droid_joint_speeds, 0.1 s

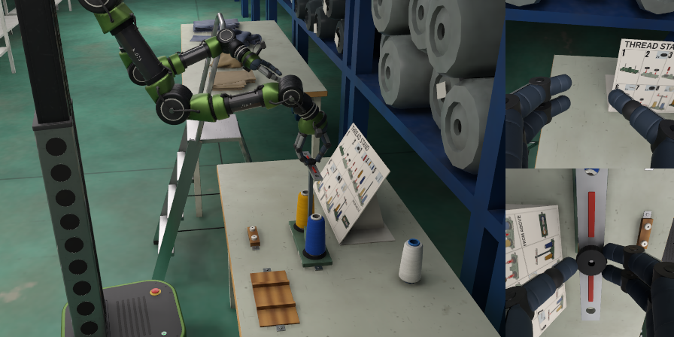R joints 19 22 81 11 -65 163, 644 -392 1055, 0 0 -100, -100 5 0, 23, tips 0 -20 145, 12 21 147, -12 19 146. L joints 0 12 98 54 -73 57, 696 114 1164, 80 -18 -57, -22 -98 1, 36, tips 0 27 146, 12 -26 146, -12 -26 147. Torso joints 830. Base. Camera 44 -1885 1802, 24 87 -44, 96 -27 -2

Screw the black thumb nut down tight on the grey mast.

[0.17, 0.21, -0.30, 1.02, -0.63, -1.82, 0.78, 0.000, -0.012, 0.001, 0.000, 0.000, 0.000, 0.000, 0.010, 0.000, 0.00, 0.00, -0.01, 0.00, 0.00, 0.00, 0.72, 0.000, 0.000, 0.000, 0.000, 0.000, 0.000, 0.000, 0.000, 0.000, 0.000, 0.000, 0.000, 0.00]
